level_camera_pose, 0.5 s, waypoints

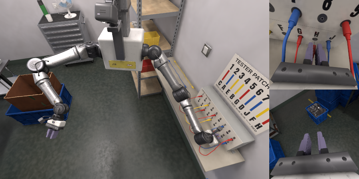R -544 786 282, -28 47 -84, -95 0 32, 21. L 567 938 315, 86 47 20, 23 0 -97, 11. Base. Camera 1004, -2 77 64, 100 3 0
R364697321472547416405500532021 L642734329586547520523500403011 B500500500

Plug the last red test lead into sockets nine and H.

L646734329586547520523500403000
